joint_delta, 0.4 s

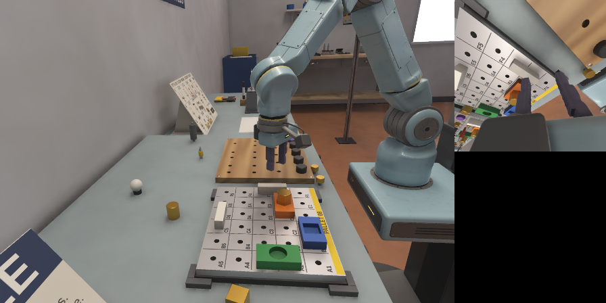R joints -9 26 25 110 -29 55 65, 465 220 75, 1 0 -100, -61 -79 0, 38. Torso joints 464. Base. Camera 489 820 359, 13 -92 -38, -99 -12 -5

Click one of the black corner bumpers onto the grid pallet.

R650406579703530379173500 B500500500
